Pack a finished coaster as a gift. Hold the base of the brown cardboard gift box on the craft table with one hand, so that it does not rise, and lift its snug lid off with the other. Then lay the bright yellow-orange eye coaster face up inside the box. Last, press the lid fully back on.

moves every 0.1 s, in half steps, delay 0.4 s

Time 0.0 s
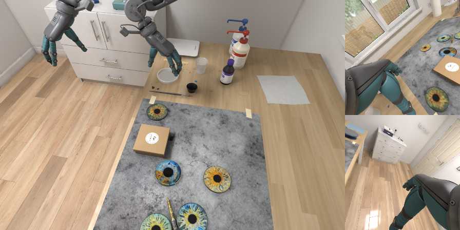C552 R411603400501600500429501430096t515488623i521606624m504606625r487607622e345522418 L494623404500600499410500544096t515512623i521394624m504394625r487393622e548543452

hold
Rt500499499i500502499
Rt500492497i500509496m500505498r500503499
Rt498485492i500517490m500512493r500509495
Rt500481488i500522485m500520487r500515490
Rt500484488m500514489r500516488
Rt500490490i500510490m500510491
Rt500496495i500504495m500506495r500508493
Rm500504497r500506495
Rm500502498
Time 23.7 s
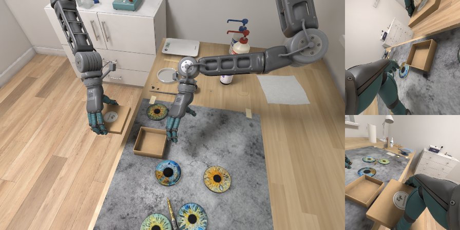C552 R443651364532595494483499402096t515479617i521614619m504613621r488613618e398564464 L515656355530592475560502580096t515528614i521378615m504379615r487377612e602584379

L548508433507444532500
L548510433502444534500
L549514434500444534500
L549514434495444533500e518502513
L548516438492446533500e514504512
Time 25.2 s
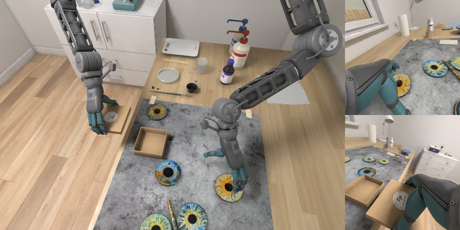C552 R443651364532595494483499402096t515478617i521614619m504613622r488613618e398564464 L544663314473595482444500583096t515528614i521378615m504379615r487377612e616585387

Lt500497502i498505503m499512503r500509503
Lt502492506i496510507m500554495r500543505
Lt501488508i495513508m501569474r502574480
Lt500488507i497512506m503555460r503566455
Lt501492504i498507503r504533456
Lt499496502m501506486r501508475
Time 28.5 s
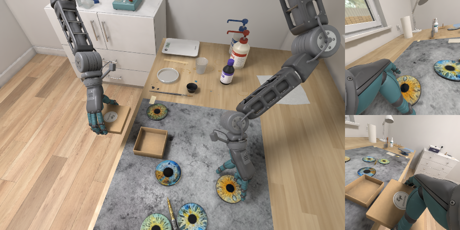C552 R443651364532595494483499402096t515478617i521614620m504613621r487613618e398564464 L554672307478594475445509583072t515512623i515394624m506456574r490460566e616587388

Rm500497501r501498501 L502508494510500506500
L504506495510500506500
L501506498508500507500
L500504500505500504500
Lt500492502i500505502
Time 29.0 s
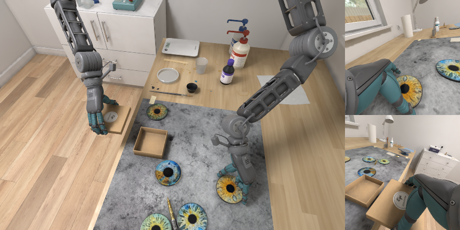C552 R443651364532595494483499402096t515478617i521614620m504613621r487613618e398564464 L555674305476594478445505583072t515512623i515394624m506456574r490460566e615587387

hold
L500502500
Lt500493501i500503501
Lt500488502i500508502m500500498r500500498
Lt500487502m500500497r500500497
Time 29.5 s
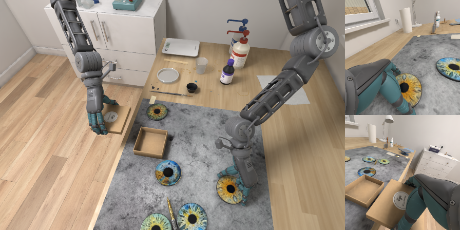C552 R443651364532595494483499402096t515478617i521614620m504613622r488614618e398564464 L556675305473594482444500583071t515511623i515395624m506456574r490460566e615587387

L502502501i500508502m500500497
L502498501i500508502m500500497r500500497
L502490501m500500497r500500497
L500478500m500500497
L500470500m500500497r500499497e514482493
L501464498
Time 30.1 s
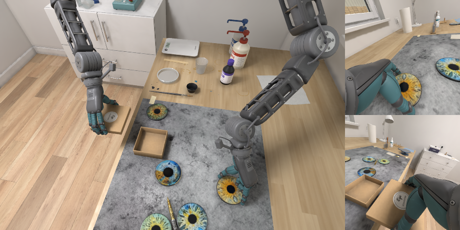C552 R443651364532595494483499402096t515478617i521614620m504613622r488614618e398564464 L556675305472594482445500583066t516508624i515397625m506456571r490460563e615587387

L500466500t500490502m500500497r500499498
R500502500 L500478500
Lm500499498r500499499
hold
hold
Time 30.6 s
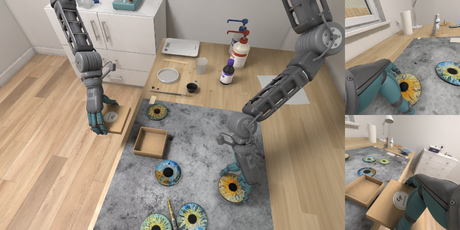C552 R443651364532595494483499402096t515478617i521614620m504613622r488614618e398564464 L556668305473594482444500583066t515507624i515397624m506456566r490459559e618583386

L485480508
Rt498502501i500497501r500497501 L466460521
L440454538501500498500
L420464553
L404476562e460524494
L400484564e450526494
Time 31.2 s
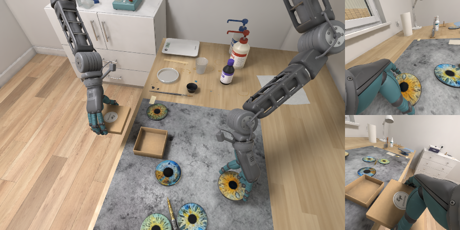C552 R443651364532595494483499402096t515479617i521614619m504613622r488614618e398564464 L553663307473594482444500583066t515507624i515397624m506455564r490458558e619582386

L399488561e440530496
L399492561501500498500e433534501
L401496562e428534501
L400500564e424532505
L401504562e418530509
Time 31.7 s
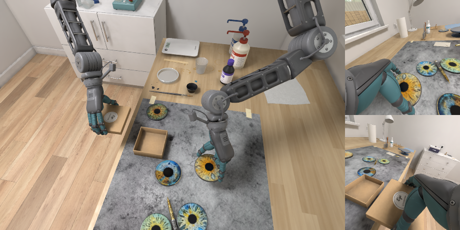C552 R443651364532595494483499402096t515479618i521614619m504613622r488613618e398564464 L533657319473595482444500583066t515507624i515397624m506455564r490458558e612586385

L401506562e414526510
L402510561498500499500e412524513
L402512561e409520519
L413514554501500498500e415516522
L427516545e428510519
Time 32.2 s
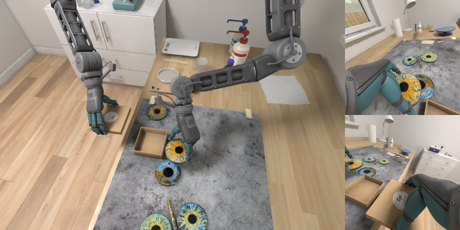C552 R443651364532595494483499402096t515479618i521614619m504613622r488613618e398564464 L507657335474595483444500583066t515507624i515397624m506455564r490458558e594594386

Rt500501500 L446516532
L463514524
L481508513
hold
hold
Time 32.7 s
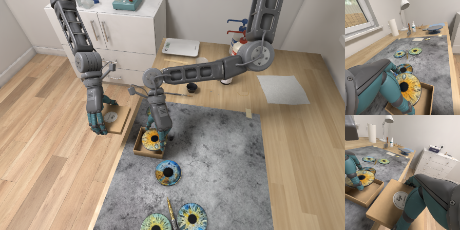C552 R443651364532595494483499402096t515479618i521614619m504613622r488613618e398564464 L485661348475595483444500583066t515507624i515397624m506455564r490458558e573599390

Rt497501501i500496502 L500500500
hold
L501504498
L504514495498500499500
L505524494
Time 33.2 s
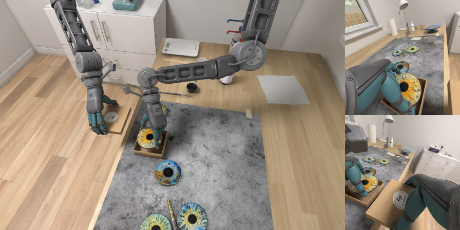C552 R443651364532595494483499402096t516479617i521614619m504613622r488613618e398564464 L482662351475595483444500583066t515507624i515397624m506455564r490458558e568600392

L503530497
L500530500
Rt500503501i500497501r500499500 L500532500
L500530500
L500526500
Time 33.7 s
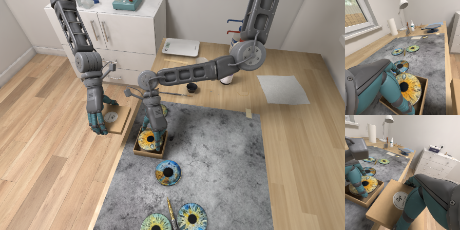C552 R443651364532595494483499402096t514477617i521614620m504612622r488613618e398564464 L482665350475595482444501583066t515507624i515397624m506455564r490458558e568600393

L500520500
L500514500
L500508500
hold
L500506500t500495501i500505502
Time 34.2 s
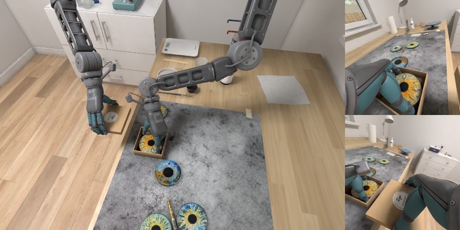C552 R443651364532595494483499402096t515478617i521614619m504612622r488613618e398564464 L483673350475595482444501583066t515507624i515397624m506455564r490458558e566601395

Lt500499500i500499500
L502506501t500502500i500498499
L502506501t500504500i500497499
Lt500506499i500497499m500501503r500501502
Lt500504499i500499500m500501505r500501505
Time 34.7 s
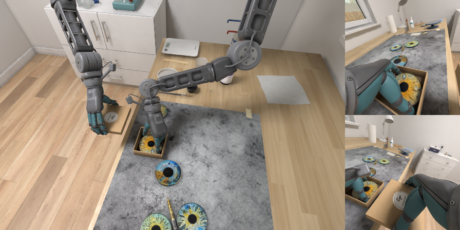C552 R443651364532595494483499402096t515478617i521614619m504612622r488613618e398564464 L482674350475595483444500583067t514508624i515396624m506455564r490458558e565601396

Lt500503499m500500506r500501505
Li500501500m500500506r500501505
Rt500504501 Lm500500505r500500502
Rt500505501i500496501 L502496501r500500503
L502488501r500500503e502494491
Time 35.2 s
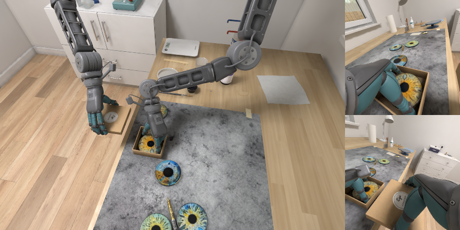C552 R443651364532595494483499402096t515478617i521614619m504612622r488613618e398564464 L482674350475595483444500583073t515513623i515393623m506456568r490459561e565601396

Rt498503501i500495502m500496501 L503474500r500500503
L501460498t500499500r500500501
L500448500
L502442501r500500499
L517442504
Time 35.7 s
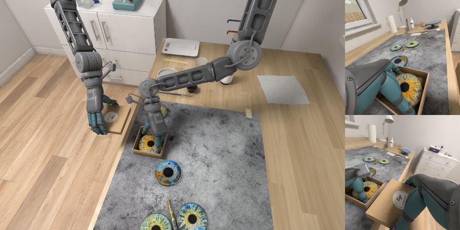C552 R443651364532595494483499402096t516480618i521614619m504613622r488613618e398564464 L483673350475595482444501583074t515514622i515394623m506456574r490460566e565601395

R504500498 L537446509
R518500494497502500500 L565458517e571498485
R537500487496502499500 L588468521e591496489
R564502478496500499500 L602480522e602494496
R580502472494500498500 L605486522e602490504
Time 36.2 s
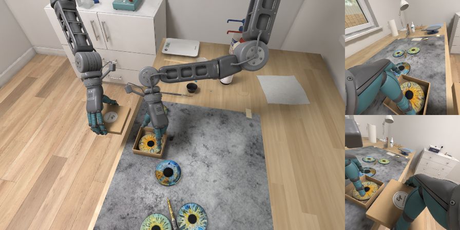C552 R443651364532595494483499402096t515479618i521614619m504613622r488613618e398564464 L485659351475595482444501583073t515513623i515394623m506456574r490460566e570600392

R588506468493502499500 L604494521e603486507
R588508468493502499500 L602496522e600480510
R588512468493502499500 L597500523
R583514469493502499500 L585500518
R572518475493502499500 L568502514
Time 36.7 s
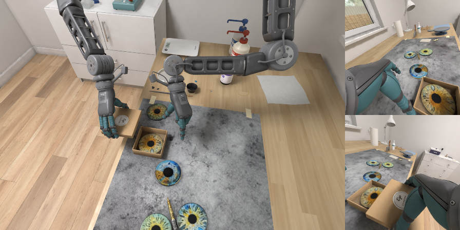C552 R456651359533594490482496402096t515479618i521614619m504613622r488613618e402570461 L507652356475595482444501583073t515513623i515394623m506456574r490460566e592599391

R560520480493500499500e560566504 L549502511
R544518483494498498500e577596540 L524502505
R522524496498500499500e587606562 L509502502
R502520501e560570550
R493510502499502502500
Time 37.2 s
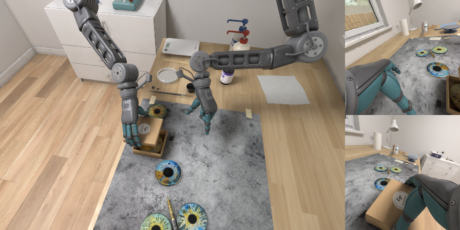C552 R477655352534593484480490402096t515479618i521614619m504613622r488613618e414581454 L529652360475595482444501583073t515513623i515394623m506456574r490460566e614593394

R494500498
hold
hold
hold
hold
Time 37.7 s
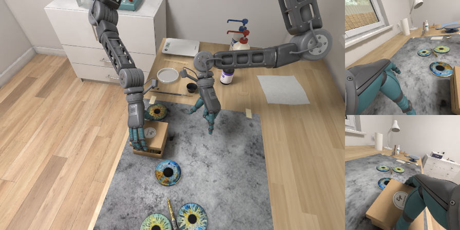C552 R480659350534592482480489403096t515479618i521614619m504613622r488613618e429599463 L531652361475595482444501583073t515513623i515394623m506456574r490460566e617592394

hold
hold
hold
Rt497502501r500497501
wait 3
Rt500504501i499496502r500499501
hold
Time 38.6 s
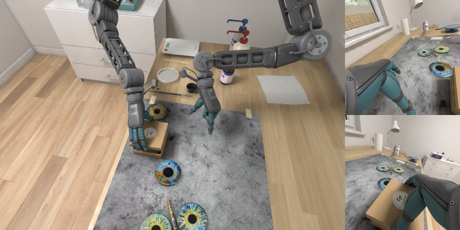C552 R480659350534592482480488403096t515478617i521614619m504612622r488613618e429599463 L531652361475595482444501583073t515513623i515394623m506456574r490460566e617592394

hold
Rr500496501
hold
hold
Rr500498501
hold
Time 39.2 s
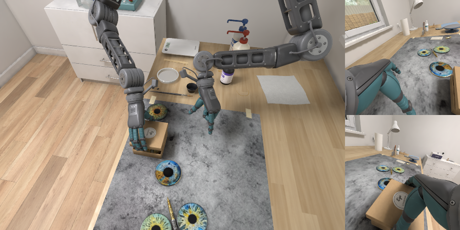C552 R480659350534592482480488403096t515479618i521614619m504612622r488613618e429599463 L531652361475595482444501583073t515513623i515394623m506456574r490460566e617592394

hold
hold
hold
hold
Rt497502501i500495502
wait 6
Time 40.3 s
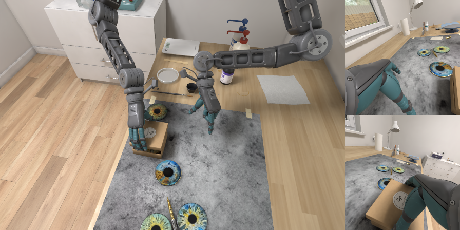C552 R480659350534592482480488403096t514478617i521614620m504612622r488613618e429599463 L531652361475595482444501583073t515513623i515394623m506456574r490460566e617592394

hold
Rt500504501i500496501
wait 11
Rt497502501
hold
hold
hold
R497508500
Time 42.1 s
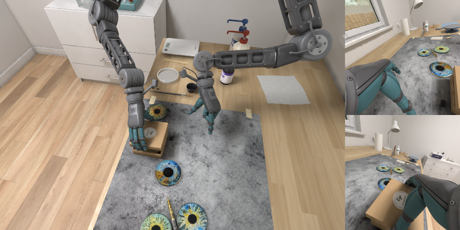C552 R480659350534592482480488403096t515479618i521614619m504612622r488613618e429599463 L531652361475595482444501583073t515513623i515394623m506456574r490460566e617592394

R494516500
R494518500t500503501e509508505
R500514500e515512507
R501512498e518512507
R501512498e516510506
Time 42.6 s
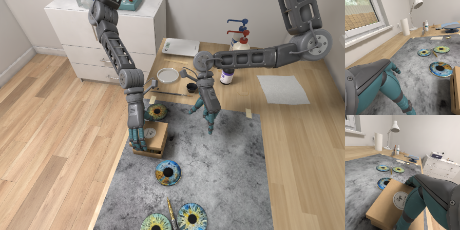C552 R480660350534592482480488403096t514478617i521613619m504612622r488613618e429599463 L531652361475595482444501583073t515513623i515394623m506456574r490460566e617592394

R501508496e511508502
R504504493e511504496
R506500490
R506500490
R505506491505500504500
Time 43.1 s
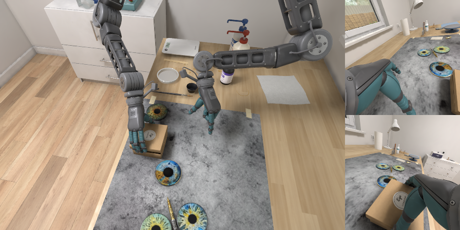C552 R479663350534592482480488403096t515478617i521614619m504612622r488613618e432601464 L531652361475595482444501583073t515513623i515394623m506456574r490460566e617592394

R502510494509500508500
R503514497512498508500
R501518498510498506500
R500520500509500505500
R500518500
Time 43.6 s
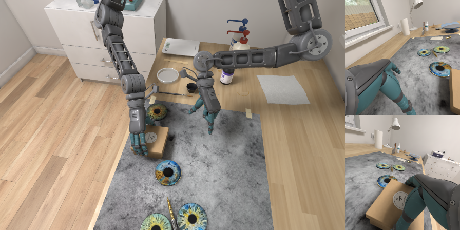C552 R481664348532593484480490403096t515478617i521613619m504612622r488613618e435602462 L530652361475595482444501583073t515513623i515394623m506456574r490460566e617592394

R499514502
R500512503
R500512503
hold
Rt497503501i501496502
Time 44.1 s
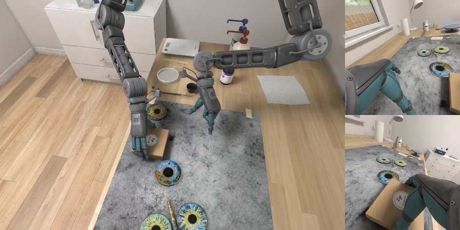C552 R481668348528595490481496402096t516478617i521614619m504612622r488613618e436601458 L531652361475595482444501583073t515513623i515394623m506456574r490460566e617592394

hold
hold
hold
hold
hold
hold
hold
hold
hold
hold
hold
hold
hold
Rt496503501i499495502r501497501
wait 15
Rr499498501
hold
hold
hold
hold
hold
hold
hold
hold
hold
hold
hold
hold
hold
hold
Rt498502501i500497501m500498500r500498501
R499510504t499500500i500499500m500499500r500499500
R499508504t501498499i500502499m500502499r500502499
R499506504t502497498i500504498m500504498r500504498
R500504503t500494496i500506495m500509494r500509494
R500498503t500492494i500509493m500510493r500508494
R500484500t495494494i500506495r500507494
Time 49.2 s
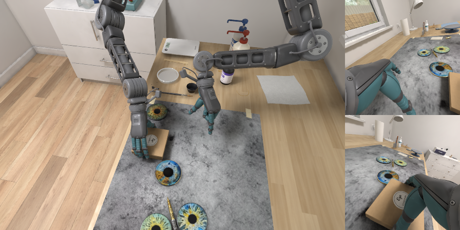C552 R481668348528595490481496402096t516477617i521615619m504613621r488613618e437601457 L530652361475595482444501583073t515513623i515394623m506456574r490460566e617592394

R499470502t497497496i500503498
R497454503t499501501
R495442512
R488426529
R478420550t500501501e449492546
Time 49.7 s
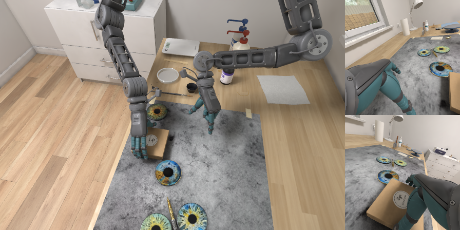C552 R481667348528595491481496402096t514467610i521624612m504624614r488624610e436601458 L531652361475595482444501583073t515513623i515394623m506456574r490460566e617592394

R468426570e442490564
R465440583e441486574
R462454584
R466466579
R473478561
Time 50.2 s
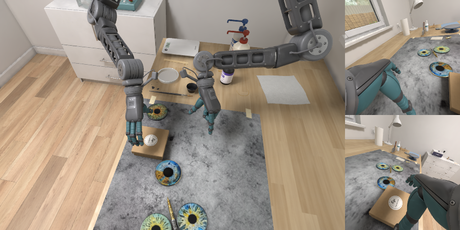C552 R477650355528595490481496402096t515469612i521624612m504625614r488625609e428598463 L530652361475595482444501583073t515513623i515394623m506456574r490460566e617592394

R482486545
R490494523
R495498509
hold
hold
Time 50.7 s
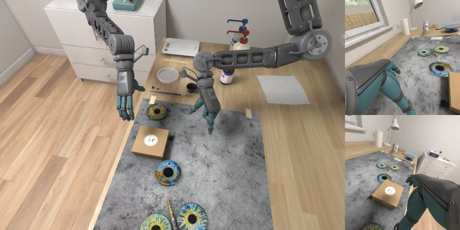C552 R469640374528596490481495402096t515469612i521624612m504625614r488625609e414594481 L530652361475595482444501583073t515513623i515394623m506456574r490460566e617592394

hold
hold
hold
hold
hold
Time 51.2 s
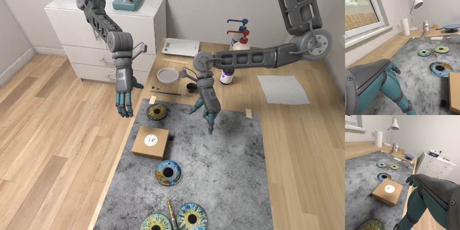C552 R468639376528595490481496402096t515469612i521624612m504625614r488625609e413593484 L531652361475595482444501583073t515513623i515394623m506456574r490460566e617592394

hold
hold
hold
hold
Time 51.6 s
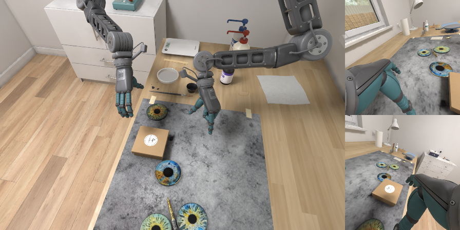C552 R468639376528595490481496402096t515469612i521624612m504625614r488625609e413593484 L531652361475595482444501583073t515513623i515394623m506456574r490460566e617592394

hold
hold
hold
hold
hold
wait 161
done
